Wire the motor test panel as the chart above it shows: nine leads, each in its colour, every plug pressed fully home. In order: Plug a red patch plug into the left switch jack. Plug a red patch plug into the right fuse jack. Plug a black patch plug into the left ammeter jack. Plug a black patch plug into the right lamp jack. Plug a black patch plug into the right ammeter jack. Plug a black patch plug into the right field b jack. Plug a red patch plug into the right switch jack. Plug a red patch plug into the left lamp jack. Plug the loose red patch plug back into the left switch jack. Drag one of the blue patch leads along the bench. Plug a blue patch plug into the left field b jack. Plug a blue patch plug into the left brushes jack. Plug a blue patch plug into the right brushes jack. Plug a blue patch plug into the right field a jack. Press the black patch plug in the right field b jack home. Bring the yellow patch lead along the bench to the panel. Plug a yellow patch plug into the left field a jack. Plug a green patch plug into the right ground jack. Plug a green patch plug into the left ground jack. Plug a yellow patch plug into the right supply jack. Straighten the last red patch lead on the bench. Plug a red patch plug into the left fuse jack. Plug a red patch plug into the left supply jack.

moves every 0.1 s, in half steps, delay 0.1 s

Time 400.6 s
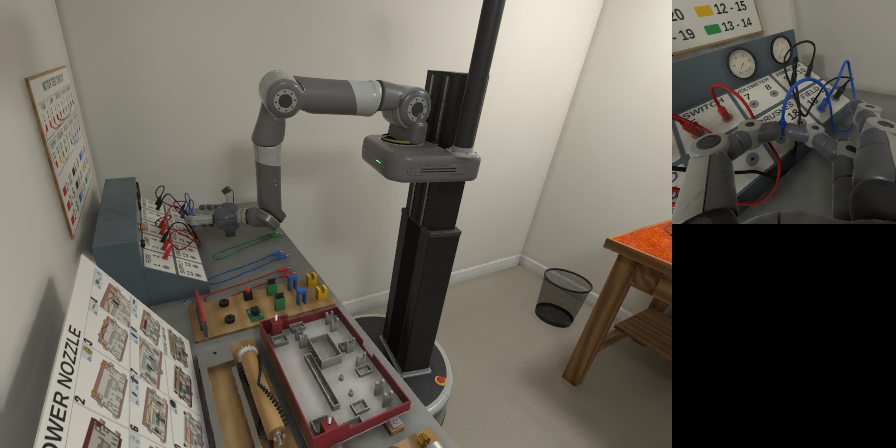C526 R385631521402515512516529594004t500484659i530594677m500511661r470594676e466525495

R496508497
R496508497
R496508497t500509495i500501499m500487493r500501500
R496506500
Rt500510494m500485491
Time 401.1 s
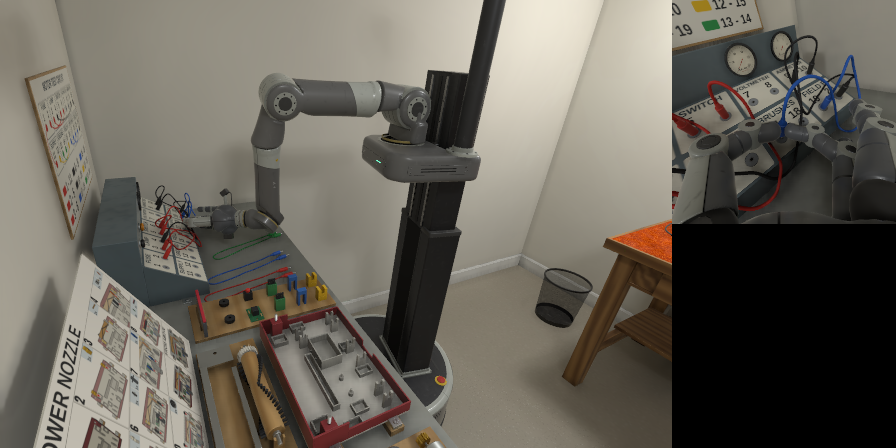C526 R384633521402515512516529594004t500484659i530594677m500511661r470594676e465527495

R500504500t500512493m500482489
Rt500513492m500480487
Rt500515491m500478486
Rt500516490m500476484
hold
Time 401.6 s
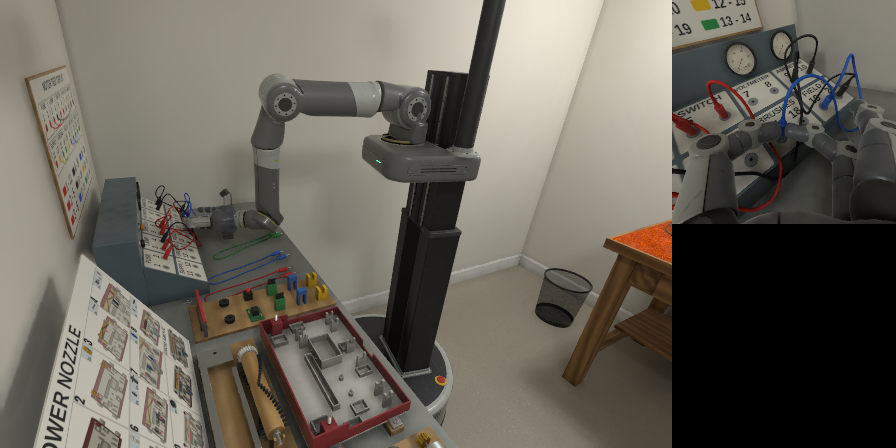C526 R384633521402515512516529594004t500484659i530595676m500511661r470595676e465527495

R500504500t500519487m500472479
R500508500t500520487m500471479
R500510500
R499512498
R497514499m500471478
R497514499
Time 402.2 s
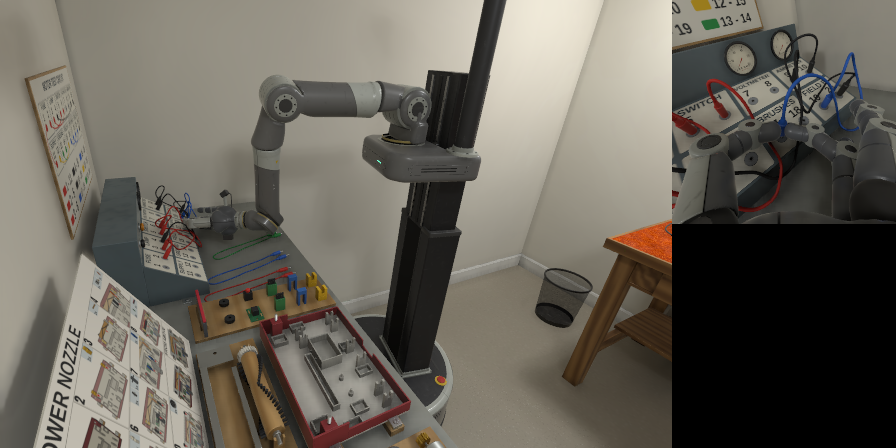C526 R384634521402514512516530594004t500484659i530595676m500511661r470595676e465528495

R497510499
hold
hold
hold
hold
R499502503t500519487i500501500m500472479r500501500
